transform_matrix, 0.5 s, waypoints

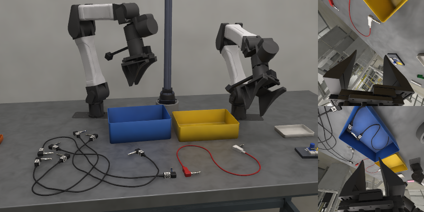R 207 -124 1041, 24 23 -94, -92 37 -14, 41. L 292 298 974, 75 -1 -66, -41 78 -47, 75. Camera 1325 5 1369, -94 -3 -35, -3 100 0
right matrix: -0.321 -0.917 0.236 0.207 -0.900 0.373 0.226 -0.124 -0.296 -0.140 -0.945 1.041; gripper: 0.041
left matrix: -0.524 -0.407 0.748 0.292 -0.625 0.781 -0.013 0.298 -0.579 -0.474 -0.663 0.974; gripper: 0.075

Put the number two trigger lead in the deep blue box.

done
